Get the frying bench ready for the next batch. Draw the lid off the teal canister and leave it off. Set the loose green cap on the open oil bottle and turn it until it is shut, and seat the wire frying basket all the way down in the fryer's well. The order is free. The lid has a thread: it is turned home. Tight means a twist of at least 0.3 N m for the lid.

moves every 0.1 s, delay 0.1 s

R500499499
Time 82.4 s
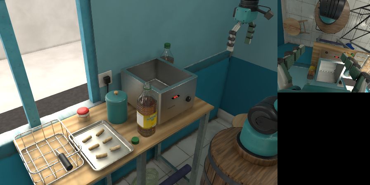C533 R604593484500600500422500438116

R495501496
R486503491501500501493
R475506486502500502500
R467508480503500503500
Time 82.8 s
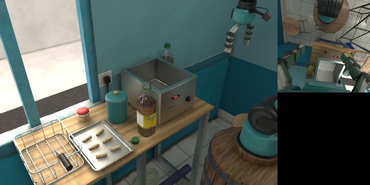C533 R600594481499600501422500438116

R461509477503500503500
R458510475503499504494
R456510475503500504490
R453511473503500504500
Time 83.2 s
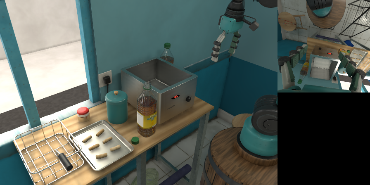C533 R584599472496600507422501438101

R450512471503500505495
R447513469503499505500
R445513468503499505494
R445513467503500505500
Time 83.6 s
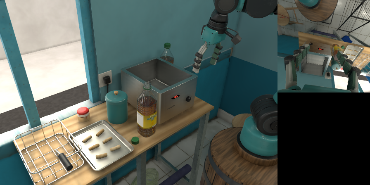C533 R563604460491599513422501437092

R445513467504500505494
R445513468504500504500
R444513468503500504494
R445513468503500505500
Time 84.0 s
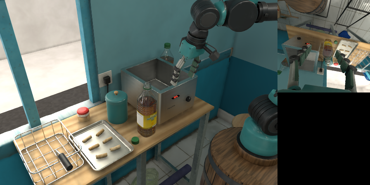C533 R540610446486597519422501438081

R445513469504499505494
R445513469504499505500
R445513468504500504494
R446513468504500504500
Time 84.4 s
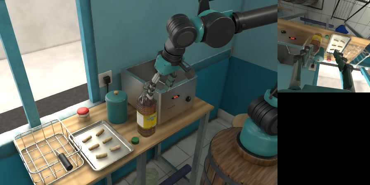C533 R516616433480595525422501438071

R446513469504500504495
R447513469504499505500
R446513469504499505494
R447513469504500504500
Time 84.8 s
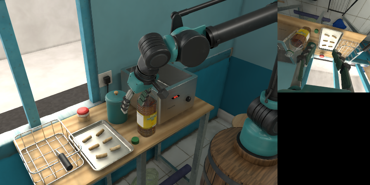C533 R493622420475592532422501437061

R447512469504500504494
R447512469504499504500
R447512470504499504495
R447512469504500505500
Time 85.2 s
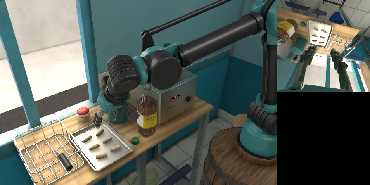C533 R470628407471588538422501437050

R448512469504500505495
R450512471504500504500
R453511473504499504500
R462508478503499504500
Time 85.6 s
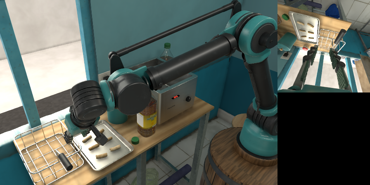C533 R447634394467584543422501438042

R473505484
R486502491501500502500
R495500497500500501497
R500498500500499501500
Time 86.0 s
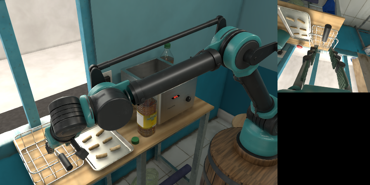C533 R437637388464581546422500438042

hold
R502498500
R502498500500500500497
hold
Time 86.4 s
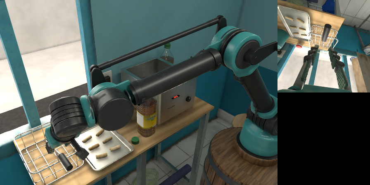C533 R437637388463581545422500437039

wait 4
R502497501
hold
hold
R500499501
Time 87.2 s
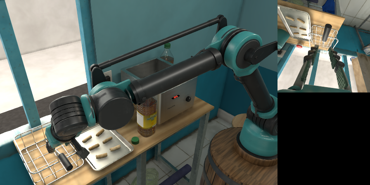C533 R437636388464581545422500437039

R497508506
R493518512
R489528517
R487532519500501500500
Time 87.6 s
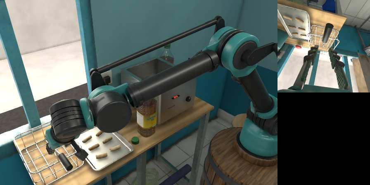C533 R435642391464581545422500437039

R489528517
R492520512500500500461
R496510507
R499502503
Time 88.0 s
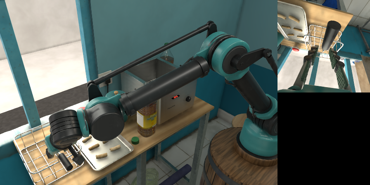C533 R430653398464581546422500438039

hold
hold
hold
R501499500
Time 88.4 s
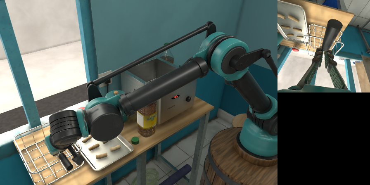C533 R430654398464581546422500438006

hold
hold
R501491500504500503500
R501482501507500506500
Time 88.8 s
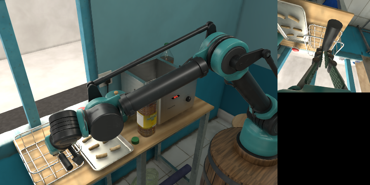C533 R430654398464581546422500438006

R501467500506500505500
R501456501
R502457500
R501465501
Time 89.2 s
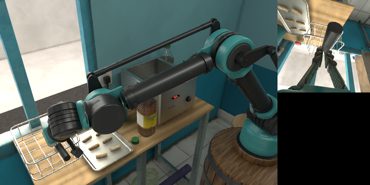C533 R430640398461577550422500438006

R501479501
R501491500502500502500
R501497500
hold
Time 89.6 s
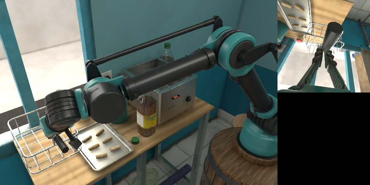C533 R430634398460577550422500438006

R502496501502500502500
R507490504
R513482509502500502500
R520472516
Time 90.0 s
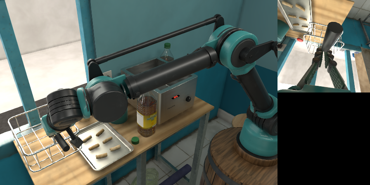C533 R431632399460576551422500438006

R526464521
R531457525
R535453528
R536451529
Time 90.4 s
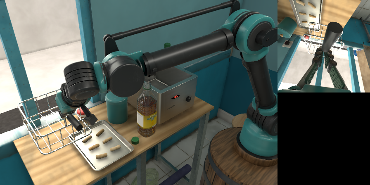C533 R442617409459576550422500437006

R536451530
R536452530
R538453531
R540456532
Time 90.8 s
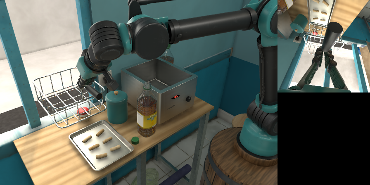C533 R458597421459576550422500437006

R542461535
R545467537
R547473538
R549480540
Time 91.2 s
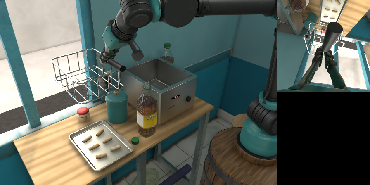C533 R476582436459576550422499437006

R550485541
R551491541
R552495542
R551497542
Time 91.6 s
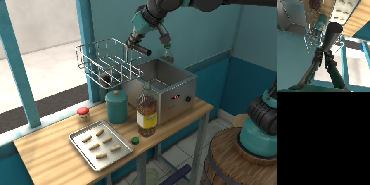C533 R497578454459576550422499437006

R551497542
R551498541
R551498541
R551498542
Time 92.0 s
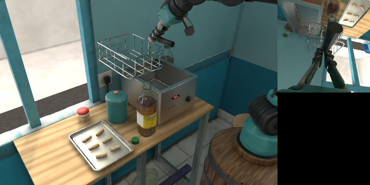C533 R518578472459576550422499437006

R551500542
R549509540
R545519537
R537529530
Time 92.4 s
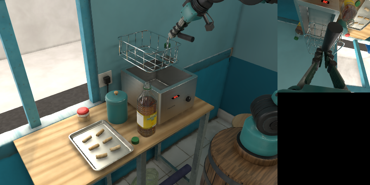C533 R539581489458576550423499437006

R528534522
R517530514
R509522507
R504510503
